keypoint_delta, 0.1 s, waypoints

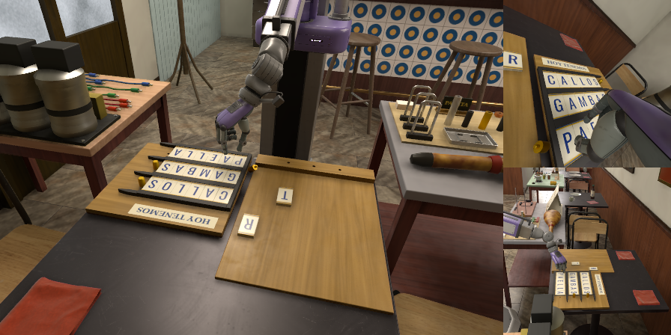R -40 472 775, 2 100 -3, -89 0 -46, 10, tips 15 27 122, 16 68 122, 6 36 87, -9 31 78, -18 32 70. Base. Camera 545, 2 57 82, 100 -3 0

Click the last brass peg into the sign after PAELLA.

R522501494499500505508500493t500500500i500500500m501500500r501500499l500500501 B500500500
